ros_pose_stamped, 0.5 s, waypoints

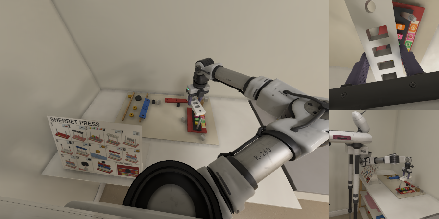R 735 -106 972, 0 0 -100, 39 -92 0, 54. Base. Head 7 50. Camera 246 9 1461, 64 8 -77, 12 -99 0
pose: {position: {x: 0.7345, y: -0.1065, z: 0.9724}, orientation: {x: -0.980, y: -0.197, z: -0.003, w: 0.002}}
gripper: {position: 0.0539}
base: {forward: 0.0000, left: 0.0000, turn_left: 0.000}
head: {pan: 0.122, tilt: 0.871}

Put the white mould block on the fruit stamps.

pose: {position: {x: 0.7217, y: -0.1488, z: 0.9665}, orientation: {x: -1.000, y: -0.007, z: -0.002, w: 0.003}}
gripper: {position: 0.0438}
base: {forward: -0.0002, left: 0.0001, turn_left: 0.000}
